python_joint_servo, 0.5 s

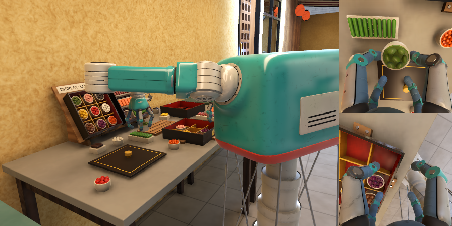R joints 90 30 -78 103 89 -86 -96, 395 -33 867, 0 -1 -100, -99 -10 0, 80, tips 0 -47 123, 47 0 123, 0 46 123, -46 0 123. L joints 72 75 -68 107 -87 84 -55, 453 342 879, 0 0 -100, -21 -98 0, 61, tips 0 41 123, 40 0 123, 0 -33 122, -33 0 122. Torso joints 371. Base. Camera -535 688 1188, 87 -43 -24, -45 -89 -4
right.servo_j([1.565, 0.531, -1.353, 1.790, 1.557, -1.497, -1.679])
right.gripper.move(0.080)
right.move_thumb(0.000, -0.047, 0.123)
right.move_index(0.047, 0.000, 0.123)
right.move_middle(0.000, 0.046, 0.123)
right.move_ring(-0.046, 0.000, 0.123)
left.servo_j([1.258, 1.313, -1.184, 1.860, -1.526, 1.473, -0.965])
left.gripper.move(0.061)
left.move_thumb(0.000, 0.041, 0.123)
left.move_index(0.040, 0.000, 0.123)
left.move_middle(0.000, -0.033, 0.122)
left.move_ring(-0.033, 0.000, 0.122)
torso.move(0.371)
base.move(0.000, 0.000, 0.000)

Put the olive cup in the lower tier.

right.servo_j([1.568, 0.532, -1.351, 1.792, 1.560, -1.499, -1.678])
right.gripper.move(0.079)
right.move_middle(0.000, 0.047, 0.123)
left.servo_j([1.392, 0.990, -1.230, 1.729, -1.561, 1.524, -1.384])
left.gripper.move(0.044)
left.move_thumb(0.000, 0.030, 0.121)
left.move_index(0.023, 0.002, 0.120)
left.move_middle(0.000, -0.023, 0.120)
left.move_ring(-0.023, 0.000, 0.120)
torso.move(0.369)
